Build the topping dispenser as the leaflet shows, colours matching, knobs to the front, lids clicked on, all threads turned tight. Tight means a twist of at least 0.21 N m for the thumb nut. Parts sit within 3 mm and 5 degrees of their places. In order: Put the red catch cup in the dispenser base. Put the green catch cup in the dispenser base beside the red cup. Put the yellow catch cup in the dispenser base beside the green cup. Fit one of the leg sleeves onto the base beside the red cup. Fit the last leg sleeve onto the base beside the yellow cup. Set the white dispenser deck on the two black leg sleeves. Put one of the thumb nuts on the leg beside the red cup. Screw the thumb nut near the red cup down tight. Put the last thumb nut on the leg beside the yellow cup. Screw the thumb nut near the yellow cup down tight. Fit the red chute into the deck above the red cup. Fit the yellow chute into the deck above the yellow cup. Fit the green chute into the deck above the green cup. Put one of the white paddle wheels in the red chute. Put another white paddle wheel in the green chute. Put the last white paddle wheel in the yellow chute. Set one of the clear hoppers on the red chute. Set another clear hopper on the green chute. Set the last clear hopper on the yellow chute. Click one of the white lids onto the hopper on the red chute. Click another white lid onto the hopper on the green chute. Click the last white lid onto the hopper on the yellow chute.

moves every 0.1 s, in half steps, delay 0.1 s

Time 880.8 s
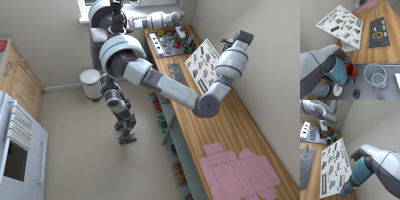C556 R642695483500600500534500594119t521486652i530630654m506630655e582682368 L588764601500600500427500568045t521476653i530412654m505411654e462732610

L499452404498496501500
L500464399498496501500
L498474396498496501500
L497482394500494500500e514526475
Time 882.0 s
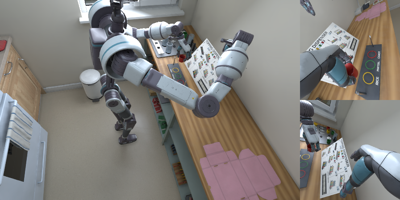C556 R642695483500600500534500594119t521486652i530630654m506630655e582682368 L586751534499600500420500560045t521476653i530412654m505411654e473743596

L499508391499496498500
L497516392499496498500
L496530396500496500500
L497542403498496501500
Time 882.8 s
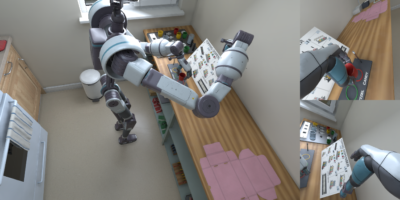C556 R643695483500600500534500594119t521486652i530630654m506630655e582682368 L585767495500600500416500555045t521476653i530412654m505411654e481757573

L501528497
L500510500
hold
hold
L501508502504500499500
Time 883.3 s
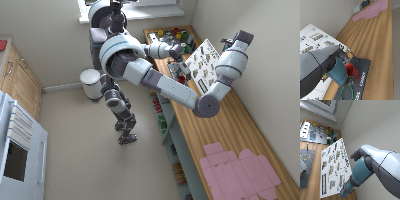C556 R642695483500600500534500594119t521486652i530630654m506630655e582682368 L585772494500600499416500554045t521476653i530412654m505411654e478759571

L504514505506500498500
L503516503
L503514501502500499500
L500514500
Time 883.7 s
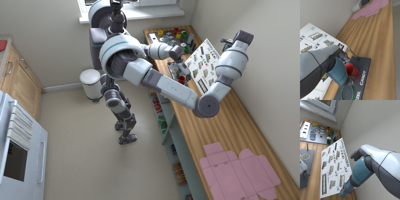C556 R642695483500600500534500594119t521486652i530630654m506630655e582682368 L586774495501600502416500554045t521476653i530412654m505411654e477759571

L500512500
hold
hold
hold
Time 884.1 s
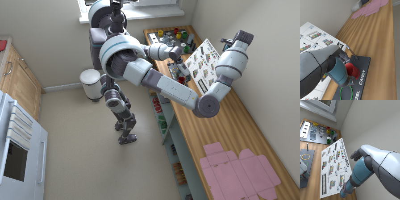C556 R642695483500600500534500594119t521486652i530630654m506630655e582682368 L586776495501600502416500554045t521476653i530412654m505411654e477760571

Lt501491499i500506499m501504499
Lt500497500i500502500m500501500
Lt500501500i500499500m500499500
hold
Lt500501500i500499500m500499500
Li500499500m500499500
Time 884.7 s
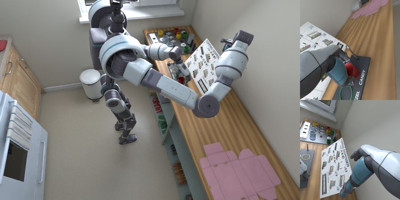C556 R642695483500600500534500594119t521486652i530630654m506630655e582682368 L586776495501600502416500554048t521478653i530410655m506410654e476760571

Lt500503500i500497500m500497500
Lt500506500i500492500m500493500
Lt500507500i500491500m500491500
Lt500504500
hold
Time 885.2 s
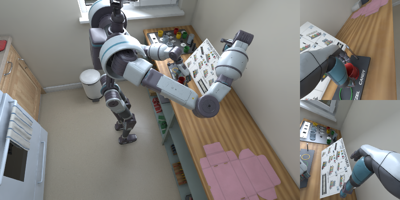C556 R642695483500600500534500594119t521486652i530630654m506630655e582682368 L586776495501600502416500554060t521483653i530403655m505403654e476760571

hold
L500498500
L500482500
L501464502500498500500i500499500
L503442507500492500500t500502500i500498500m500498500
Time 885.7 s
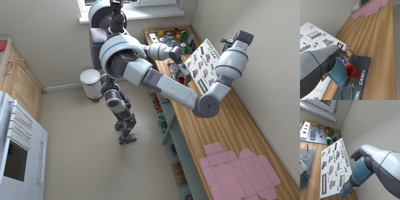C556 R642695483500600500534500594119t521486652i530630654m506630655e582682368 L586775495501600502416500554064t521485653i530400655m505400654e477759571

L504430522501484502500
L514430553500476500500
L520444580500470500500
L524458600500466500500
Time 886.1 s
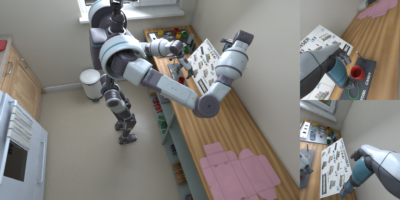C556 R642695483500600500534500594119t521486652i530630654m506630655e582682368 L587761500501600502411500545067t521486653i530399655m505398654e481757572

L525468604500466500500
L526474606500466500500
L526476606501466502500
L526476606500466500500
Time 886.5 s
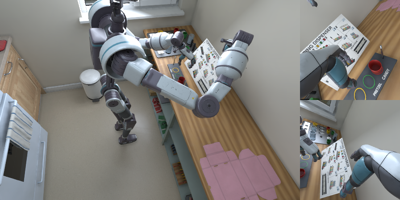C556 R642695483500600500534500594119t521486652i530630654m506630655e582682368 L592754522500600502402500521068t521486653i530399655m505398654e480754578

L527478608500466500500
L527478608502466499500
R500500500 L526476606502466499500
L526478606502466499500
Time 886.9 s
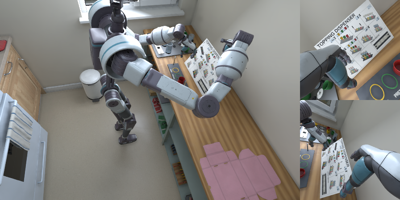C556 R642695483500600500534500594119t521486652i530630654m506630655e582682368 L598749545499600501400499496068t521486653i530399655m505398654e480750583

L527484608502466499500
L527488608502466499500
L527494609502466499500
L527504608500466500500
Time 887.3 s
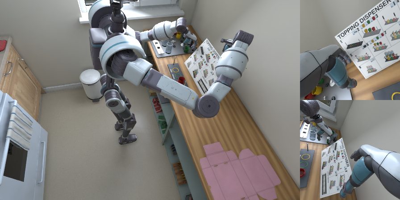C556 R642695483500600500534500594119t521486652i530630654m506630655e582682368 L603745568499600500404499471068t521486653i530399655m505398654e482747587

L526516606500466500500
L524532600501466497500
L523552592503468497500
L517576573502468499500
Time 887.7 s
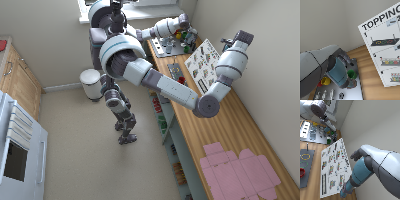C556 R642695483500600500534500594119t521486652i530630654m506630655e582682368 L609748590499600499415499448068t521486653i530398655m505398654e484744589

L513588551502468499500
L508582525504476499500
L504562509504484499500
L502532499
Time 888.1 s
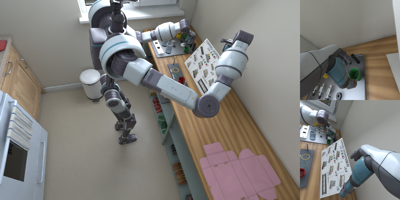C556 R643695483500600500534500594119t521486652i530630654m506630655e582682368 L612764602499600499428499431068t521486653i530398655m505398654e483748585

hold
L499502498
hold
hold
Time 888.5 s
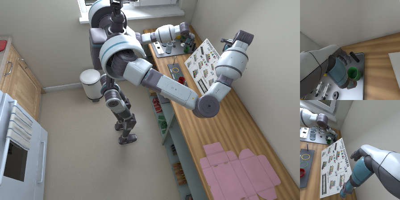C556 R642695483500600500534500594119t521486652i530630654m506630655e582682368 L612768602500600500430500428068t521486653i530398655m505398654e483749583

hold
L500510500
L501522502
L499534503
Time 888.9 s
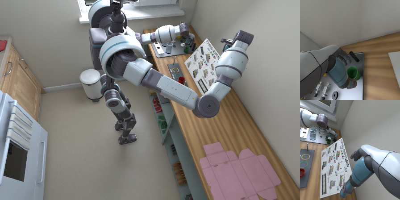C556 R642695483500600500534500594119t521486652i530630654m506630655e582682368 L612770602500600500430500428068t521486653i530398655m505398654e483749583

L501536502
L500536500
L500526500e492504501
L500514500
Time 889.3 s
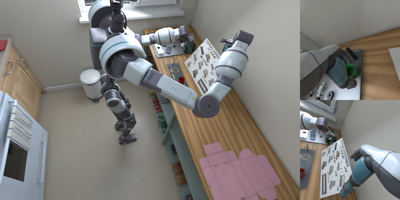C556 R642695483500600500534500594119t521486652i530630654m506630655e582682368 L612778603500600500430500428068t521486653i530398655m505398654e481751582

hold
hold
Lt500498500i500502500m500502500
Lt500494500i500505500m500505500
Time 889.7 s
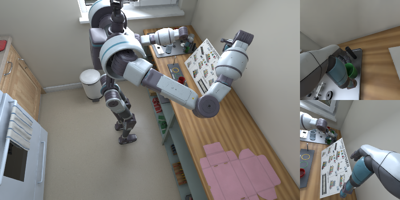C556 R642695483500600500534500594119t521486652i530630654m506630655e582682368 L612778603500600500430500428068t521486653i530398655m505398654e480751582

hold
Li500505500m500505500
Lt500496500i500505500m500505500
Li500505500m500505500
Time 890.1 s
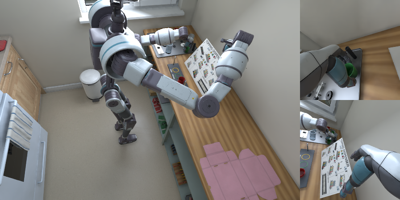C556 R642695483500600500534500594119t521486652i530630654m506630655e582682368 L612779603500600500430500428056t521481653i530404655m505403654e480751582

Lt500496500i500505500m500505500
Lt500496500i500505500m500505500
Lt500496500i500505500m500505500
Lt500500499i499500500m500505500
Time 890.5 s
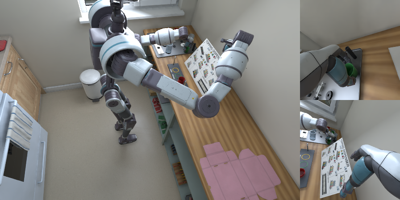C556 R642695483500600500534500594119t521486652i530630654m506630655e582682368 L612779603500600500430500428047t521478654i530410655m506409655e480751582

Lt500496499i500502499m500500499
Lt501490498i500504499m500501499
L500496500t501486498i500507499m500502499
L500482500
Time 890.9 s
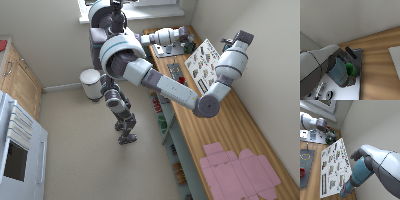C556 R642695483500600500534500594119t521486652i530630654m506630655e582682368 L612779603500600500430500428046t521476653i530410654m505410654e480751582

L499462496500502500500i500508499m501504499
L493438483500508500500m501505499
L489422466500514500500
L481426441500516500500
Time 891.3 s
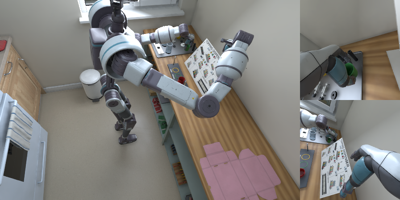C556 R643695483500600500534500594119t521486652i530630654m506630655e582682368 L611769600500600500427500431045t522475653i530411655m506410654e481750584

L473442420498516501500
L469466405499518503500e489508494
L467480399499518503500e487512490
L467490397498518501500e485518484
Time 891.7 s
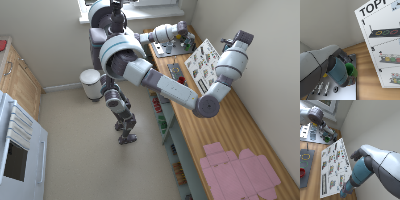C556 R642695483500600500534500594119t521486652i530630654m506630655e582682368 L606758583500600501419501441045t522476653i530411655m506410654e480750584

L466502395498516501500e485522478
L466508395499516503500
L468508396498518501500
L467512397498518501500
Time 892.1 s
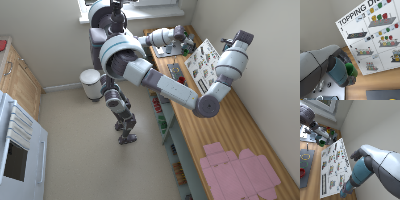C556 R642695483500600500534500594119t521486652i530630654m506630655e582682368 L598758562500600501413501451045t522476653i530411655m506410654e476754580

L467512397499516503500
L467510397499516503500
L467512397498518501500
L465514400498518501500
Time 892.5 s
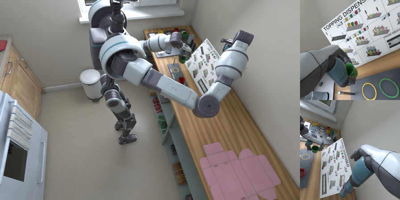C556 R642695483500600500534500594119t521486652i530630654m506630655e582682368 L591760540500600501407500462045t522476653i530411655m506410654e474759573

L465516400498516501500e494516472
L469526405500516500500
L471540415500516500500
L479546441498512501500
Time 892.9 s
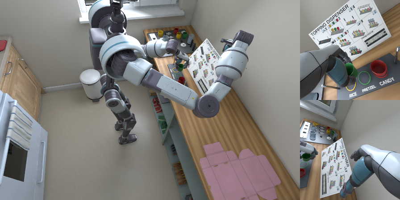C556 R642695483500600500534500594119t521486652i530630654m506630655e582682368 L584765519500600501403501474045t522476653i530411655m506410654e472763567

L490540469498508501500
L496526491
hold
hold
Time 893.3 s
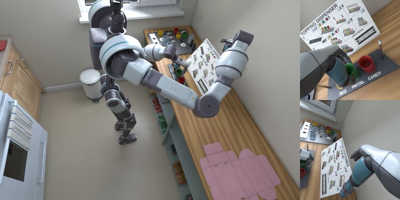C556 R642695483500600500534500594119t521486652i530630654m506630655e582682368 L582772513500600500402500479045t522476653i530411655m506410654e468766564

hold
L502508499
L502514499499500498500
L500516500
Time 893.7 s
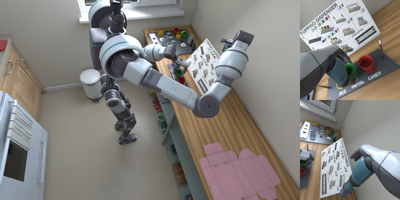C556 R642695483500600500534500594119t521486652i530630654m506630655e582682368 L582773513500600500402500479045t522476653i530411655m506410654e467766564

L501514502
L500514500
L500512500502500499500
hold
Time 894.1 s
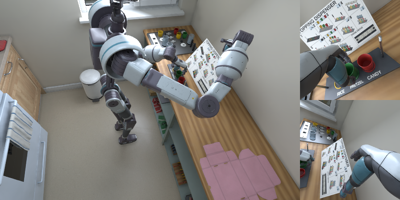C556 R642695483500600500534500594119t521486652i530630654m506630655e582682368 L582776513501600500402501479045t522476653i530411655m506410654e465766564

hold
L500502500t500492499i499506499m500503499
Lt500497500i500502500m500501500
Lt500501500i500499500m500499500
hold
Lt500501500i500499500m500499500
Li500499500m500499500
Lt500503500i500497500m500497500
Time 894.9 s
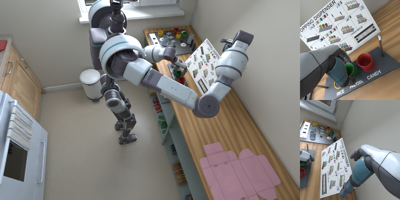C556 R642695483500600500534500594119t521486652i530630654m506630655e582682368 L582776513501600501402501479048t521478653i531409655m506409654e465766564

Lt500507500i500492500m500493500
Lt500507500i500491500m500492500
Lt500504500
Li499498500
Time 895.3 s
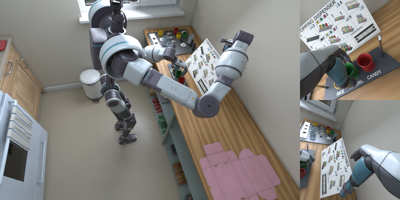C556 R642695483500600500534500594119t521486652i530630654m506630655e582682368 L582776513501600501402501479062t521484653i531401655m506401655e465766564

hold
L500496500
L500482500
L500464500t500501500i500499500m500499500
L500440504500496500500t500502500i500498500m500498500
